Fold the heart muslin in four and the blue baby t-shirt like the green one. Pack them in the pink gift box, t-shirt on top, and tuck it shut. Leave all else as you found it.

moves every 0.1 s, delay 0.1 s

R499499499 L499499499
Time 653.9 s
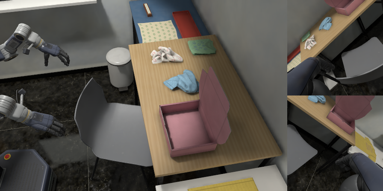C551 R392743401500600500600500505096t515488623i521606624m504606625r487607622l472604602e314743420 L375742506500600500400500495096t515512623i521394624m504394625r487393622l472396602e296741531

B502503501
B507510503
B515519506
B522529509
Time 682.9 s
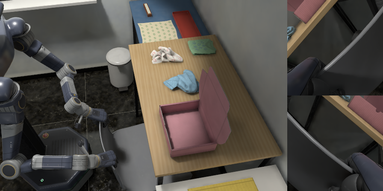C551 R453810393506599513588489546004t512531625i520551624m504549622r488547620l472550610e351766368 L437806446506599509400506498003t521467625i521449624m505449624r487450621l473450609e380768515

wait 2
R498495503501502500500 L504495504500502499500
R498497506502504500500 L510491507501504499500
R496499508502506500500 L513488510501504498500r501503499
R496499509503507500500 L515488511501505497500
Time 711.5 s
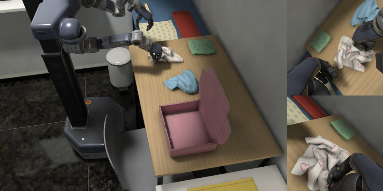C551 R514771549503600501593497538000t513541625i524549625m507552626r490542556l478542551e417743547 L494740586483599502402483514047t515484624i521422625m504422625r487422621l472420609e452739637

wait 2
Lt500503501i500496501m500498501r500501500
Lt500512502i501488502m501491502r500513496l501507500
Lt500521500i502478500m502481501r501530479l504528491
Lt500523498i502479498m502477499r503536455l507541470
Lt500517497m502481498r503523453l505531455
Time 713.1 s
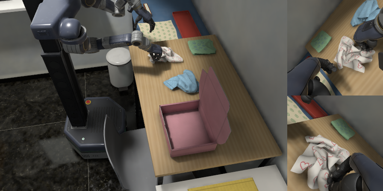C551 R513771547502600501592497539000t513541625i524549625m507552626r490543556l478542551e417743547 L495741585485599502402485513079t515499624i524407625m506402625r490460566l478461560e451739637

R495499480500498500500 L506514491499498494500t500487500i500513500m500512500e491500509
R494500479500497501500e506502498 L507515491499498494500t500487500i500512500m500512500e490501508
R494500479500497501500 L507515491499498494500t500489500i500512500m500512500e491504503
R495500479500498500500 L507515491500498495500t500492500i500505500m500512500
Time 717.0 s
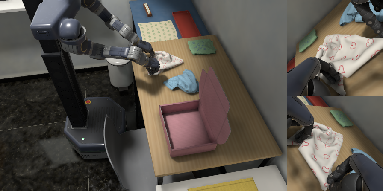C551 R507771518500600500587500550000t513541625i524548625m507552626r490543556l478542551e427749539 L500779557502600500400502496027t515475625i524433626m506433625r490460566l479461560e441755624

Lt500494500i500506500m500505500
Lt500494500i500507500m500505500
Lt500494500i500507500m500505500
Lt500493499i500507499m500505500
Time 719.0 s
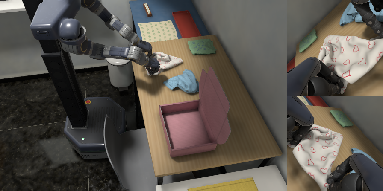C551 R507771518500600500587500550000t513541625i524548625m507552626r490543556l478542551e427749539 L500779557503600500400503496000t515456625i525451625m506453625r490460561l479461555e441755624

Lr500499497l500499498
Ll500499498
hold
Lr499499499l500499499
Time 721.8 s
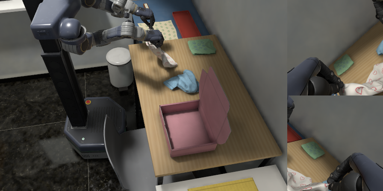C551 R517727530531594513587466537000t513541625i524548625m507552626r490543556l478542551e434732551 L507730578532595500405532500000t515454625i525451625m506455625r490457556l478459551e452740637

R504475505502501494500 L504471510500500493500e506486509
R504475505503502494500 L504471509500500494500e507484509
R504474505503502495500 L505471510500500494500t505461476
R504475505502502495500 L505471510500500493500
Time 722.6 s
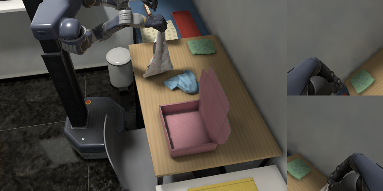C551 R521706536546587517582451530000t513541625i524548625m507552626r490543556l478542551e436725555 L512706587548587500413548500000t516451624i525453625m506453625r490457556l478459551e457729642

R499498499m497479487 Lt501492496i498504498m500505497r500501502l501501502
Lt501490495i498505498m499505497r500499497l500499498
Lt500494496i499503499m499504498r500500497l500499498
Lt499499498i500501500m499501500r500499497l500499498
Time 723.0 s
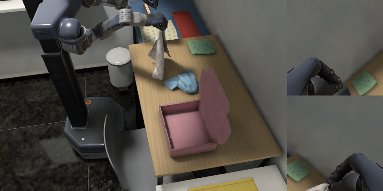C551 R522705536547587517581450530000t513541625i524548625m507552626r490543556l478542551e436723556 L512705588550587500413550500000t515450622i524452625m505451624r490459560l479460555e456728643

Lt499504500i501498501m500499501r500499497l500499498
Li501498501r500499498
Lt498503500i501497501r500500501l500500501
Li502498501m500498502r500501503l501501502
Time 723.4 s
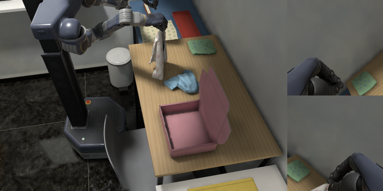C551 R522705536547587517581450530000t513541625i524548625m507552626r490543556l478542551e436723556 L512705588550587500413550500000t514452622i525452625m504452624r490457557l478458552e456728643

Ll501501502
Lt498503500i502497501m499497502
Lr500500501l500500501
hold
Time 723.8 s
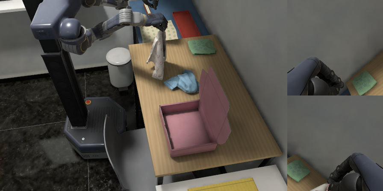C551 R522705536547587517581450530000t513541625i524548625m507552626r490543556l478542551e436723556 L512705588550587500413550500000t515453621i526451625m504452625r490458559l479459554e456728643

hold
Lt498502500
hold
hold
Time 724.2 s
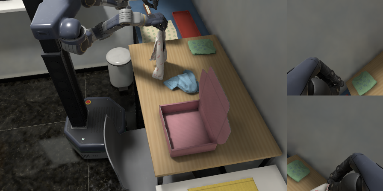C551 R522705536547587517581450530000t513541625i524548625m507552626r490543556l478542551e436723556 L512705588550587500413550500000t514454621i527449626m503450626r490458560l478459554e456728643

Li499500500
Li499501500
Li499501500
Li499501500
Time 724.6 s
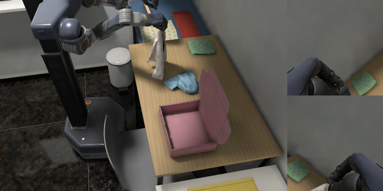C551 R522705536547587517581450530000t513541625i524548625m507552626r490543556l478542551e436723556 L512705588550587500413550500000t514454621i526449626m503449626r490458560l478459555e456728643

Lt498500501i499501500
hold
Lm501500500
hold
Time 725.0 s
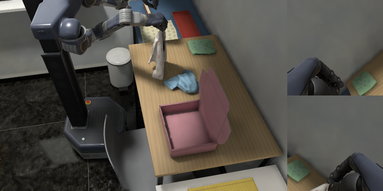C551 R522705536547587517581450530000t513541625i524548625m507552626r490543556l478542551e436723556 L512705588550587500413550500000t513454621i525450626m503449626r490458560l478459554e456728643

hold
Li499502499m500501499
hold
hold
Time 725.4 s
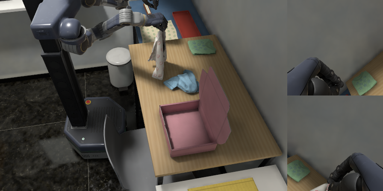C551 R522705536547587517581450530000t513541625i524548625m507552626r490543556l478542551e436723556 L512705588550587500413550500000t513454622i525450626m504448626r490458560l478459555e456728643

hold
Lm500501500
Lt499501500
Li499502500
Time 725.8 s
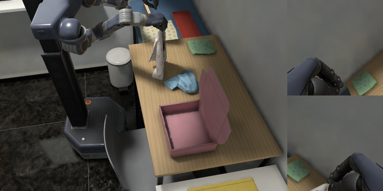C551 R522705536547587517581450530000t513541625i524548625m507552626r490543556l478542551e436723556 L512705588550587500413550500000t513454622i525450625m504448626r490458560l478459555e456728643

hold
hold
Li499502499
hold
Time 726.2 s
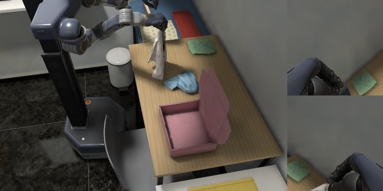C551 R522705536547587517581450530000t513541625i524548625m507552626r490543556l478542551e436723556 L512705588550587500413550500000t513455622i524450626m504449626r490458560l478459554e456728643

hold
R501495500500502499500 L500503498497498500500
R503490501500504499500 L502507496493496500500t499506501i500496501m500496501r500501501l501501501
R506485502501505499500 L504512494489496500500t499520502i501484502m499483502r500501503l501501503
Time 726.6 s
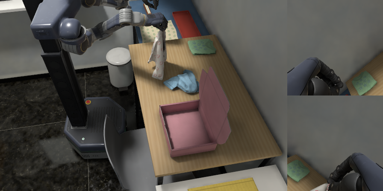C551 R522704536547587517582450529000t513541625i524548625m507552626r490543556l478542551e436723556 L513705588550587499413550498000t513455622i524451625m504449626r490458560l478459555e456729642

R508483502501506499500 L505514494486495501500t499532502i501474501m499472502r500501505l500502503
R509482502500507499500 L505515494485494501500t500527500i501476499m501475499r500501505l500501503e489521491
R509482502500507499500 L505515493486494501500t501516500i499484499r500500502
R511484503500507499500 L505516494486494501500m502495498r500500501l500500502
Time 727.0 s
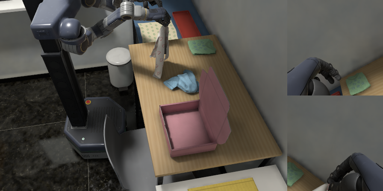C551 R526697537549586513583449522000t513541625i524548625m507552626r490543556l478542551e437720557 L515711585550586486414547482041t512482624i525427626m503424628r490460565l479461558e452738638

R513486504500508499500 L505516494486494501500i499497500
R515489504500509499500 L505515493486494501500t501500500
R516492505500509499500e503495500 L505515493486494501500
R518495505500509499500e503496500 L505516493485494501500m501500499
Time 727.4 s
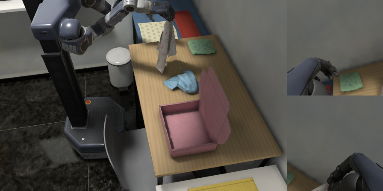C551 R532691539551586507585448512000t513541625i524548625m507551625r490543556l478542551e439717558 L518718582550582472415540465054t513488624i524420626m505419626r490460566l478461560e447747632

R518497505500508499500 L504516494485494501500t501499501
R518498504501508499500 L504516494486494500500m501501500
R519498504501509499500 L505516493486494500500m500501500
R519498504500509499500 L505516493486495501500m500501500
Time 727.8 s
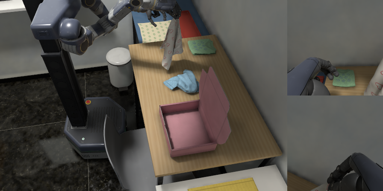C551 R541690542552585500585448500000t513541625i524548625m506551625r490543556l478542551e441715557 L520725579553574459419529449053t514487624i524420626m506419625r490460566l478461560e439755625

R518497504500508499500 L505516494486495501500
R518497504500508500500 L505516494486494501500e483510487
R518498504500509500500 L504516493485494501500e484508488
R518498504500509499500 L504515493485494501500e484508487
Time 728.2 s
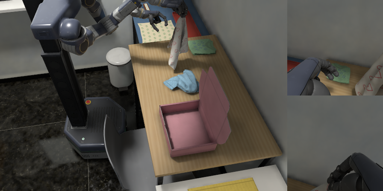C551 R549689544552585493584448489000t514541625i524549625m506551625r490543556l478542551e446713556 L523733576556565448424516438052t514487624i524420626m506420625r490460566l478461560e431761618

R518498504500508499500 L504515493487494501500
R513498503500506499500 L503512494490496501500
R507498501500504499500 L502507496493497500500
R502498500 L500502498
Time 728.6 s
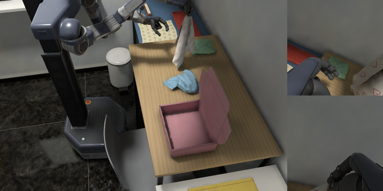C551 R557689546551585487582447480000t514541625i524549625m506551625r490543556l478542551e450711554 L526739574559555441429502430052t514487624i524420626m506420625r490460566l478461560e424764613

hold
hold
R499500499
hold
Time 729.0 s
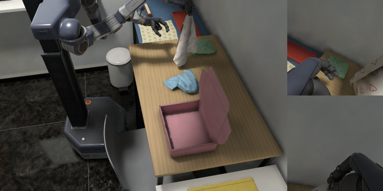C551 R558688546552584486582446478000t514541625i524549625m506551625r490543556l478542551e451711554 L526739573560553440430500429052t514487624i524420626m506420625r490460566l478461560e423765612

hold
hold
hold
hold
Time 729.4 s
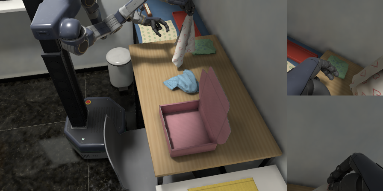C551 R558688546552584486582446478000t514541625i524549625m506551625r490543556l478542551e451711554 L526739573560553441430500429052t514487624i524420626m506420625r490460566l478461560e423765612

hold
hold
hold
hold
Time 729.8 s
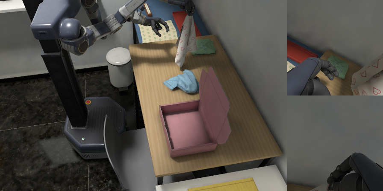C551 R558688546552584486582446479000t514541625i524549625m506551625r490543556l478542551e451711554 L526739573560553441430500429052t514487624i524420626m506420625r490460566l478461560e423765612

hold
hold
hold
hold
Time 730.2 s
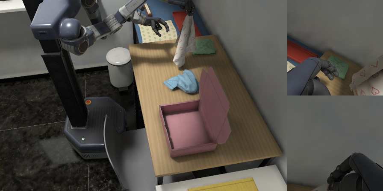C551 R558688546552584486582446479000t514541625i524549625m506551625r490543556l478542551e451711554 L526739573560553441430500429052t514487624i524420626m506420625r490460566l478461560e423765612

hold
hold
hold
hold
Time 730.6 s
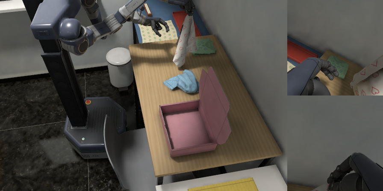C551 R558688546552584486582446479000t514541625i524549625m506551625r490543556l478542551e451711554 L526739573560553441430500429052t514487624i524420626m506420625r490460566l478461560e423765612

hold
hold
hold
hold
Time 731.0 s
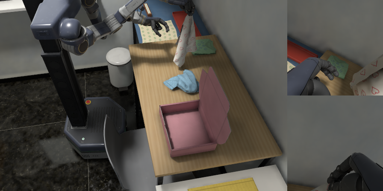C551 R558688546552584486582446479000t514541625i524549625m506551625r490543556l478542551e451711554 L526739573560553441430500429052t514487624i524420626m506420625r490460566l478461560e423765612

hold
hold
hold
hold
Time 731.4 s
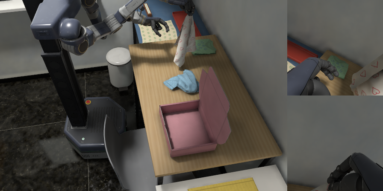C551 R558688546552584486582446479000t514541625i524549625m506551625r490543556l478542551e451711554 L526739573560553441430500429052t514487624i524420626m506420625r490460566l478461560e423765612

hold
hold
L501501496500497500500
L503503492499493499500
L505504489499490498500
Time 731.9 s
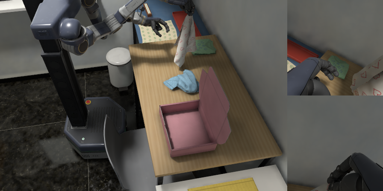C551 R558688546552584486582446479000t514541625i524549625m506551625r490543556l478542551e451711554 L527740573562553442432500427052t514487624i524420626m506420625r490460566l478461560e424765612

L506505487499489498500
L507505486498488498500
L508505487498487497500
L509505487499487497500
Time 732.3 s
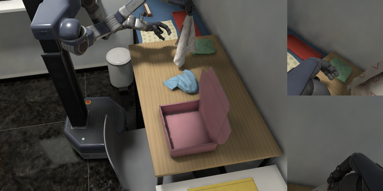C551 R558688546552584486582446478000t514541625i524549625m506551625r490543556l478542551e451711554 L531742568573549453446500416052t514487624i524420626m506420625r490460566l478461560e429764610

L511505487499488498500
L513505488499491498500
L514505490499493498500
L515506492499495499500
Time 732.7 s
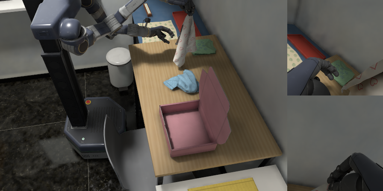C551 R558689546552584486582446478000t514541625i524549625m506551625r490543556l478542551e451711554 L537744563581546465460500408052t514487624i524420626m506420625r490460566l478461560e438761607

L516505494
L517505496e515492500
L516505496e514492501
L512504497
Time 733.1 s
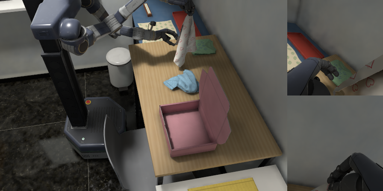C551 R558688546552584486582446478000t514541625i524549625m506551625r490543556l478542551e451711554 L544747561583545467463500407052t514487624i524420626m506420625r490460566l478461560e445758606

L507502498
hold
hold
hold
Lt501495500i500506500m500505500
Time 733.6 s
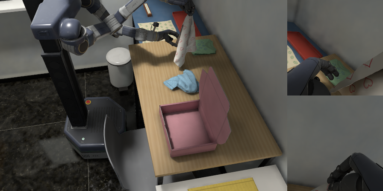C551 R558688546552584486582446478000t514541625i524549625m506551625r490543556l478542551e451711554 L547748561583545467463500407052t514487624i524420626m506420625r490460566l478461560e447757606

hold
Lt500495500i500506500m500505500
Lt500496500i500507500m500505500
L499499499t500496500i500506500m500505500
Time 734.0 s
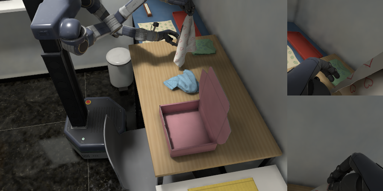C551 R558689546552584486582446478000t514541625i524549625m506551625r490543556l478542551e451711554 L547748561583545467463500407041t515482625i524426626m506425625r490460566l478461560e447757606

Lt500496500i500507500m500505500
Lt500495500i500507500m500505500
Lt500495500i500507500m500505500
Lt500495500i500507500m500505500
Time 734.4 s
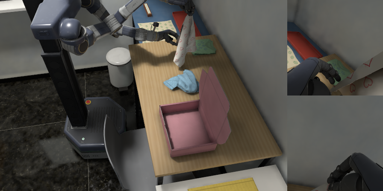C551 R558688546552584486582446478000t514541625i524549625m506551625r490543556l478542551e451711554 L547748561583545467463500407028t515477625i524435626m506432625r490460566l478461560e447757606

Lt500495500i500507500m500505500
Lt500495500i499507500m500505500
Lt500495500i499507500m500505500
Lt500495500i500507499m500505500
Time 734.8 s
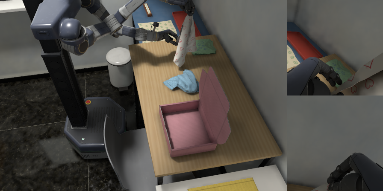C551 R558688546552584486582446478000t514541625i524549625m506551625r490543556l478542551e451711554 L547748561583545467463500407015t515471625i524444626m506438626r490460566l478461560e448757606

Lt500495500i500508499m500505500
Lt500494500i500506499m500505500
Lt500494500i500504499m500506500
Lt500494500m500506500
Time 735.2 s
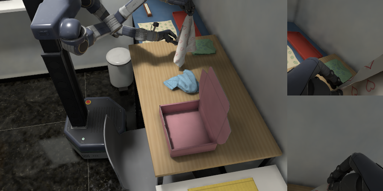C551 R558688546552584486582446478000t514541625i524549625m506551625r490543556l478542551e451711554 L547748561583545467463500407002t515464625i524452625m506444626r490460566l478461560e448757606

Lt500493500m500506500
Lt500492500m500506500
Lt501491499
Lt502487496i498504499m500505497
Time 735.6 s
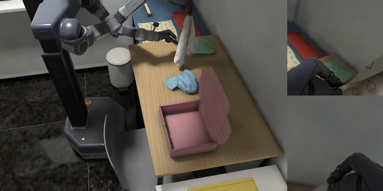C551 R558688546552584486582446478000t514541625i524549625m506551625r490543556l478542551e451711554 L547748561583545467463500407000t514462626i524453625m506450627r490460566l478461560e448757606

Lt504469487i495511495m498515491r500500498l501499498
Lt506454476i492519490m497522486r500500497
Lt507452473i493522488m496523485l501499497
Lr500500497
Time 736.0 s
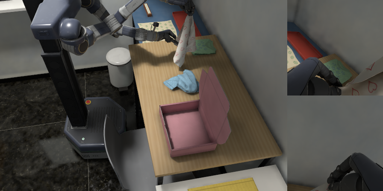C551 R558688546552584486582446478000t514541625i524549625m506551625r490543556l478542551e451711554 L547748561583545467463500407000t513459625i522452625m507451626r490460564l479460558e448757606

Lr500500497l500500498
Li492520489l500500498
Lr500500497l500500498
Ll500499498
Lr500500497l500499498
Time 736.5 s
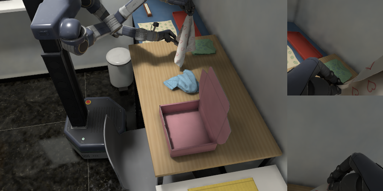C551 R558688546552584486582446478000t514541625i524549625m506551625r490543556l478542551e451711554 L547748561583545467463500407000t514458625i524453625m507451626r491460560l479460555e448757606

Lr499499498l500499498
Ll500499498
Lr500499499
Lr500499499l500499499
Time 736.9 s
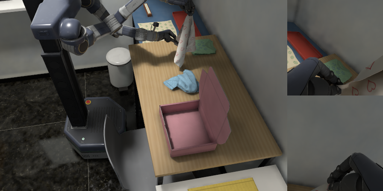C551 R558688546552584486582446478000t514541625i524549625m506551625r490543556l478542551e451711554 L547748561583545467463500407000t514458625i524453625m507451626r490459557l478459552e448757606

hold
Lr500499499
Lr500499499
R498499498 L498498501502500500500
R496499496500499500500 L496496504504502501500r499499499
R495500495500497500500 L495494508506503501500
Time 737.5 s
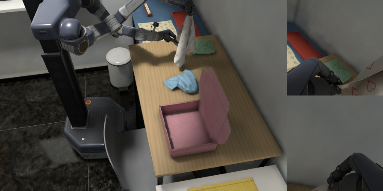C551 R558688546552584486582446478000t514541625i524549625m506551625r490543556l478542551e451711554 L547748561583546467463501407000t514458625i524453625m507451626r490458556l478458551e447757606

R494500494500496500500 L494493510507504501500
R494500494500497500500 L493492511508504501500
R493501494500497499500 L492490511509504501500
R493502493500496499500e494502503 L492488512510505501500
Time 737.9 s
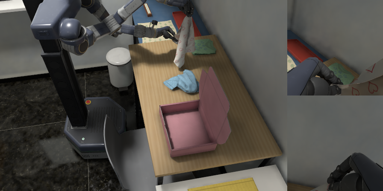C551 R556689544552584489583447482000t514541625i524549625m506551625r490543556l478542551e450712554 L545745566580551468457509410000t514458625i524453625m507451626r489457556l478458551e445758609

R493502492500495500500e495500503 L491488513511506501500
R492502493500495500500 L491487514511506501500
R491503493500495500500 L491486514512506502500
R490504493500495499500 L491485514512506502500
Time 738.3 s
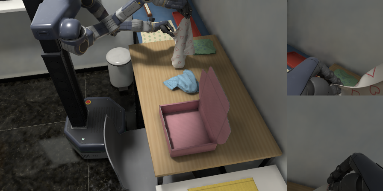C551 R554690541554584492583446488000t514541625i524549625m506551625r490543556l478542551e447713555 L541741572576557470450522416000t514457625i524453625m507451626r489457556l478458551e442758613

R490504492501494499500 L490484514513507502500e499496514
R490505493500494500500 L490483514513507502500
R490505493500494500500 L490483514513507502500
R490506494500494499500 L490482513514507502500
